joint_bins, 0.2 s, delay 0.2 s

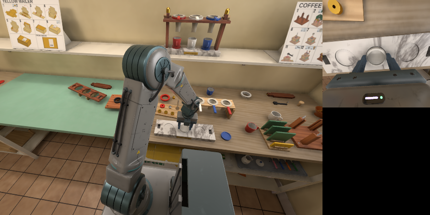R joints 103 28 -20 118 16 37 -43, -159 -381 906, 0 0 -100, -100 1 0, 57. Torso joints 520. Base. Head -83 46. Camera -67 69 1533, 8 -69 -72, -99 -12 0

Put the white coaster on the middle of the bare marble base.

128 128 128 128 128 128 128 110 128 128 128 128 128 128
